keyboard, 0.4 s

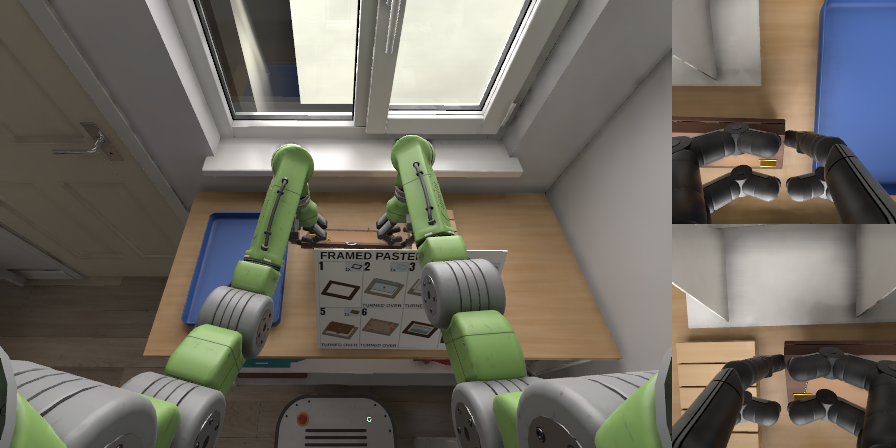R 170 703 407, 4 96 -28, -100 4 2, 0, tips 0 -4 149, 18 11 108, -18 11 108, -18 -12 108. L -89 702 414, -1 99 -11, -100 0 3, 1, tips -1 6 149, 18 -11 108, -18 -11 108, -18 11 108. Base. Head 0 56. Camera 859, 0 83 55, 100 0 0

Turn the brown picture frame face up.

R> r28 s28 thumb 1 3 -3 L> a3 r28 s28 x1 thumb 1 -5 -3
